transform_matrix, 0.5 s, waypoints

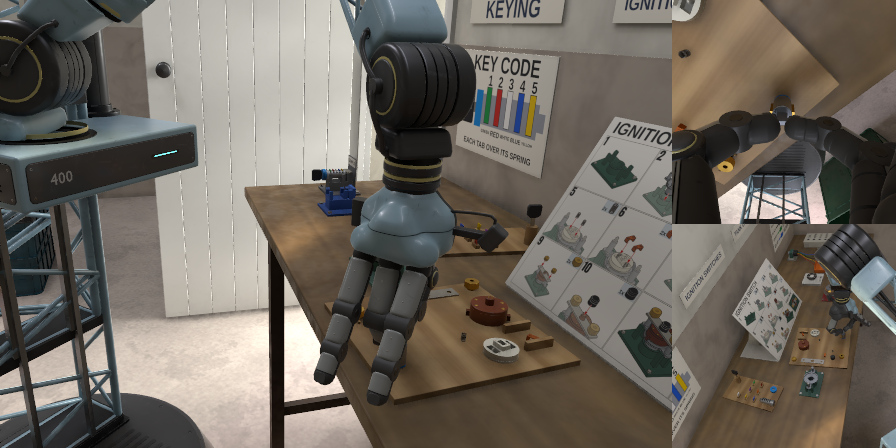R 693 -26 50, -1 0 -100, -3 -100 0, 3, tips 0 -16 158, 30 115 165, 0 11 160, -30 112 167. Camera 887 -555 376, -44 83 -33, 88 48 3
matrix: 1.000 -0.030 -0.008 0.693 -0.030 -1.000 0.002 -0.026 -0.008 -0.002 -1.000 0.050; gripper: 0.003; thumb: 0.000 -0.016 0.158; index: 0.030 0.115 0.165; middle: 0.000 0.011 0.160; ring: -0.030 0.112 0.167

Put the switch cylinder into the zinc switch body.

matrix: 1.000 -0.030 -0.008 0.687 -0.030 -1.000 0.002 -0.013 -0.008 -0.002 -1.000 0.101; gripper: 0.000; thumb: 0.000 -0.012 0.156; index: 0.030 0.103 0.172; middle: 0.000 0.006 0.158; ring: -0.030 0.106 0.171
